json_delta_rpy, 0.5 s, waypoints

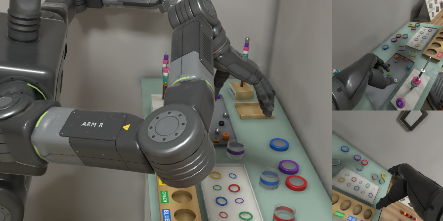R 471 -98 1054, 0 0 -100, 100 0 0, 96, tips 15 -12 123, 21 106 124, 4 106 125, -13 107 122, -28 104 102. L 440 376 905, -18 -33 -93, -88 47 1, 9, tips 15 -30 125, 15 -65 126, 6 -43 74, -10 -40 66, -21 -39 60. Base. Camera 235 -1071 1584, 8 87 -48, 100 -7 4

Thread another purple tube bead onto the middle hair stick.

{"right": {"position": {"x": 0.1, "y": -0.2, "z": 0.0}}, "left": {"position": {"x": 37.7, "y": 9.8, "z": -94.4}, "rotation": {"roll": 0.0, "pitch": -0.4, "yaw": 17.9}, "thumb": {"thumb_x": -0.1, "thumb_y": -0.1, "thumb_z": 0.0}, "index": {"index_x": -0.2, "index_y": -0.3, "index_z": 0.0}, "middle": {"middle_x": -0.1, "middle_y": 0.0, "middle_z": 0.1}, "ring": {"ring_x": -0.1, "ring_y": 0.1, "ring_z": -0.1}, "little": {"little_x": -0.1, "little_y": 0.0, "little_z": -0.5}}, "base": {"forward": -0.1, "left": -0.1, "turn_left": 0.0}}
